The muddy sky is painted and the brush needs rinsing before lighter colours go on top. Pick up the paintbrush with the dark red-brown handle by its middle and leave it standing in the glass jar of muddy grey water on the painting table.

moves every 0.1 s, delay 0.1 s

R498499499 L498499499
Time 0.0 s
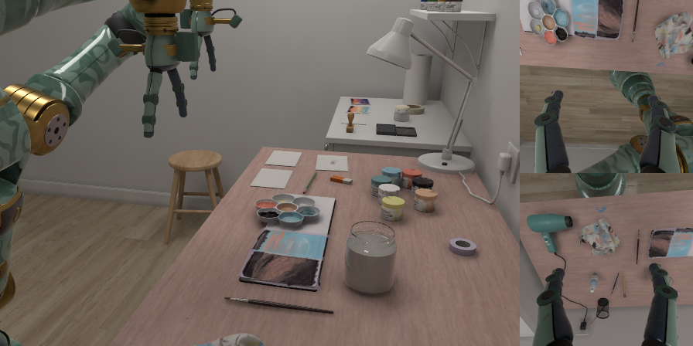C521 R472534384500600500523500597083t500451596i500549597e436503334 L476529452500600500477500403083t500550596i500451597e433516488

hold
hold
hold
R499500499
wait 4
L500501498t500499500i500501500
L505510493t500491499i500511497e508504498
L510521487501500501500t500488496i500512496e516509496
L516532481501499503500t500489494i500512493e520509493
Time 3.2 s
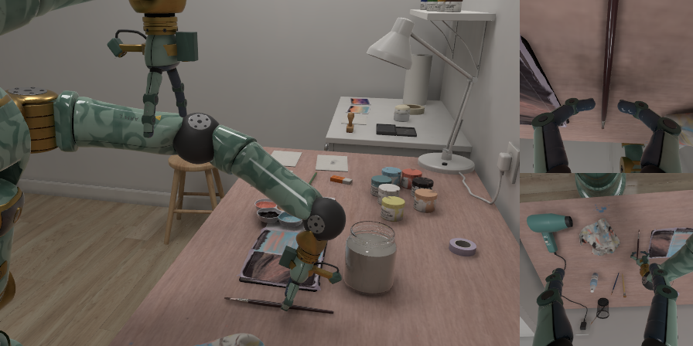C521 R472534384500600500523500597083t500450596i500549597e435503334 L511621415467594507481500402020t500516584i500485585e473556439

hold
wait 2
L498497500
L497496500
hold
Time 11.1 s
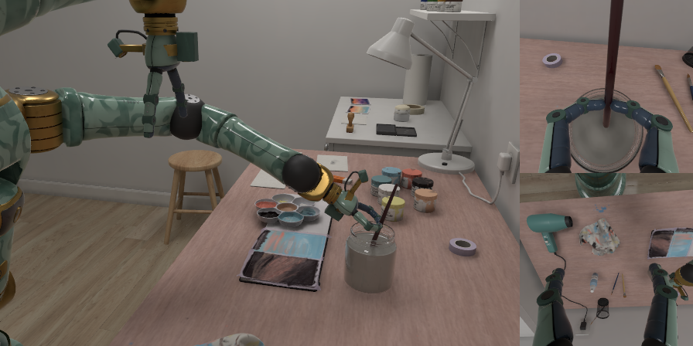C521 R472534384500600500523500597083t500450596i500549597e435503334 L555595433584550480477500403004t500509584i500494585e464554468

hold
hold
hold
L499499499t500494497i500510493
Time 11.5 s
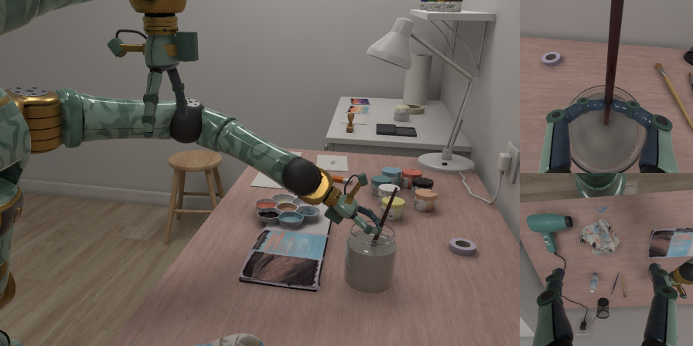C521 R472534384500600500523500597083t500450596i500549597e435503334 L554596433584550480477500403004t500509584i500494585e464555468

Lt500498499i500504498
L498499499t500501500i500499500
Lt500503500i500497500
Lt500506500i500494500
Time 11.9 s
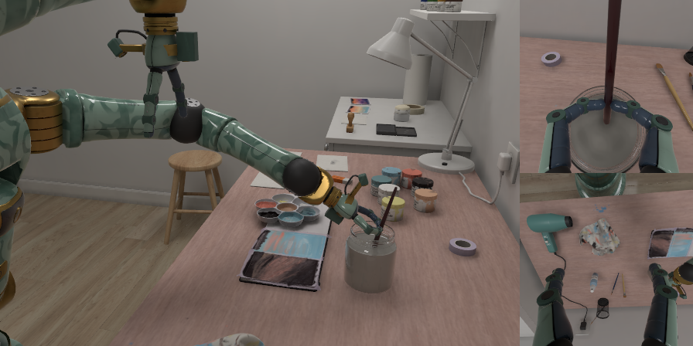C521 R472534384500600500523500597083t500450596i500549597e435503334 L555596433584550480477500403004t500509585i500494585e464555468

Lt500506500i500491500
hold
hold
hold
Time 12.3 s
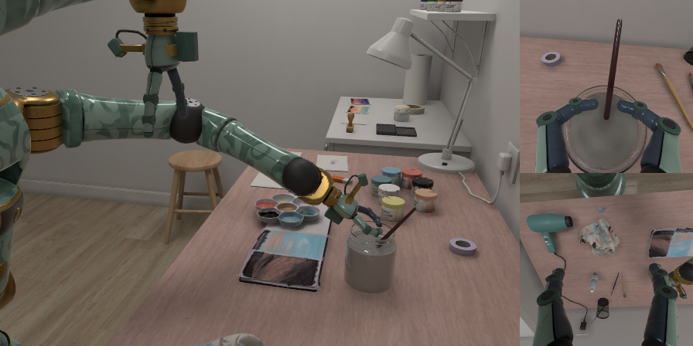C521 R472534384500600500523500597083t500450596i500549597e435503334 L555596433584550480477500403018t500515585i500487585e464555468

hold
hold
L495496500
L489491501
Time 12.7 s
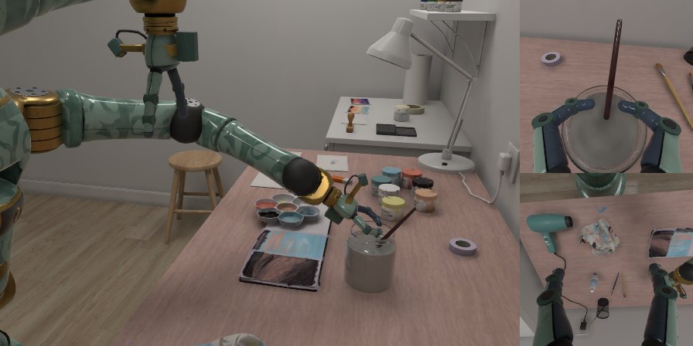C521 R472534384500600500523500597083t500450596i500549597e435503334 L555596433584550480477500403020t500516585i500485585e464555468

L481482503
L474474505
L472470506
L474469505
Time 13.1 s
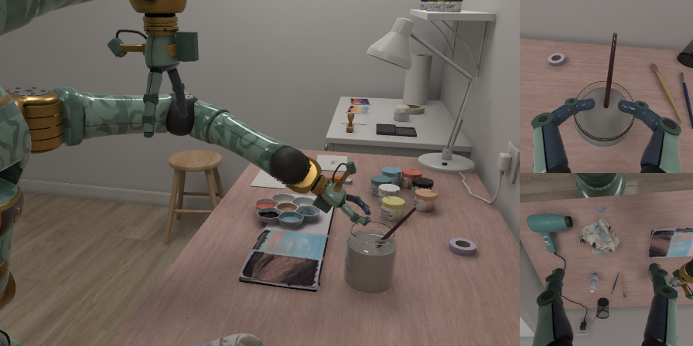C521 R472534384500600500523500597083t500450596i500549597e435503334 L548590435584550480477500403020t500516585i500485585e459552476

L479474503
L485481502
L492489501
hold
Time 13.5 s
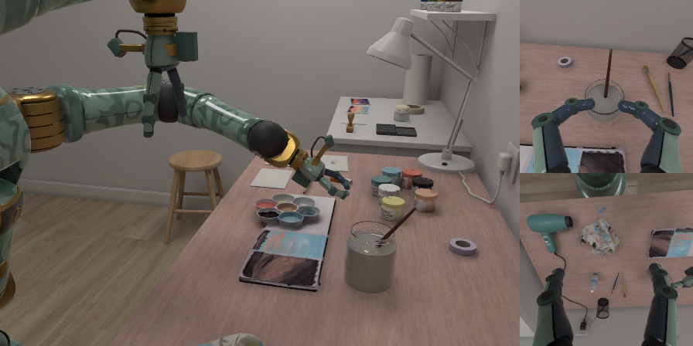C521 R472534384500600500523500597083t500451596i500549597e435503334 L539579437584550480477500403020t500516585i500485585e453548483

hold
hold
hold
hold
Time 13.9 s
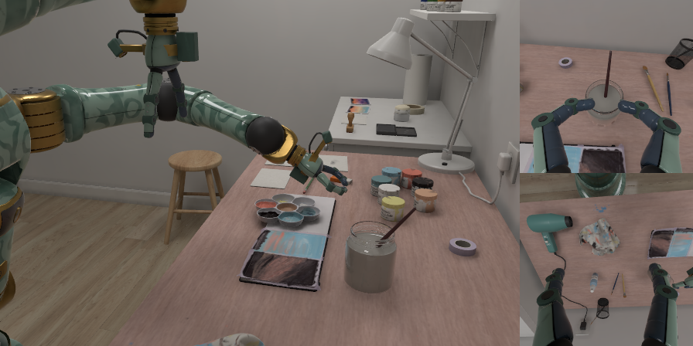C521 R472534384500600500523500597083t500450596i500549597e435503334 L539578437584550480477500403020t500516585i500485585e452548483

hold
hold
hold
hold
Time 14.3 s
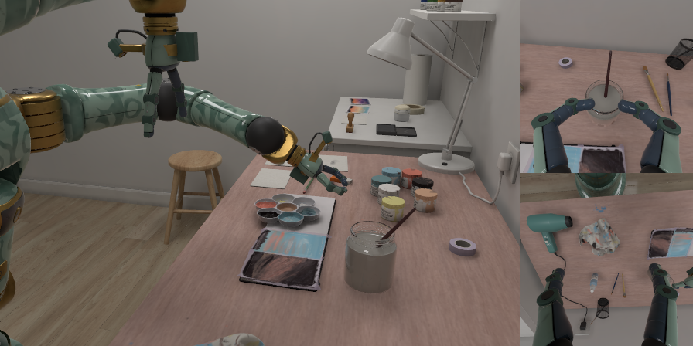C521 R472534384500600500523500597083t500450596i500549597e435503334 L539578437584550480477500403020t500516585i500485585e452548483

hold
hold
hold
hold
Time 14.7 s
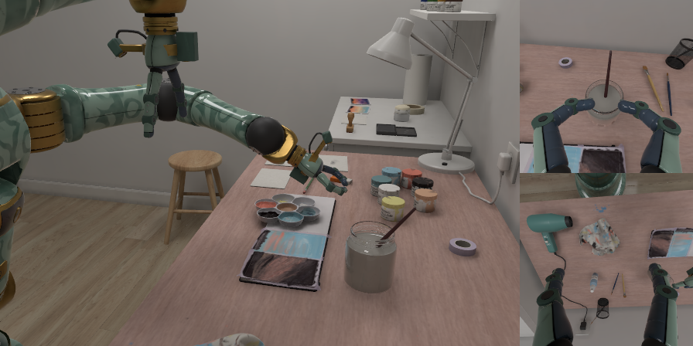C521 R472534384500600500523500597083t500451596i500549597e435503334 L539578437584550480477500403020t500516585i500485585e452548483

hold
hold
hold
hold
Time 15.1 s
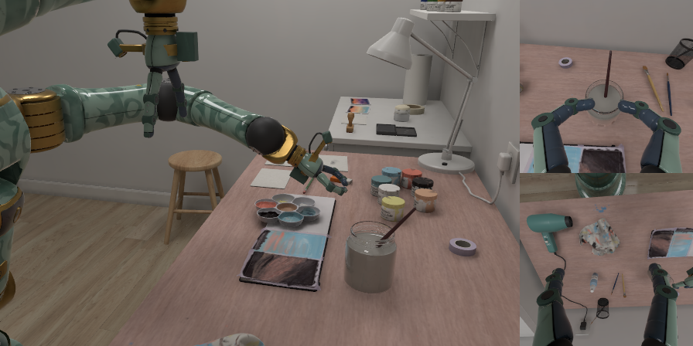C521 R472534384500600500523500597083t500450596i500549597e435503334 L539578437584550480477500403020t500516585i500485585e452548483

done
